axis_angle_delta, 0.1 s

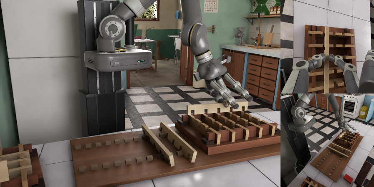R 540 237 128, 28 34 -90, 94 -28 19, 5, tips 0 -16 175, 30 123 158, 0 12 177, -30 127 154. Base. Camera 1189 -522 415, -83 50 -26, 51 86 0

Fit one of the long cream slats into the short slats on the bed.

position: 0.1 0.9 -0.3; rotation: -0.01 0.00 1.00 1.5; gripper: 0.0; thumb: 0.0 2.8 -1.5; index: 0.0 0.3 -0.3; middle: 0.0 -4.2 -2.7; ring: 0.0 0.0 0.0
base: 0.0 0.0 0.0
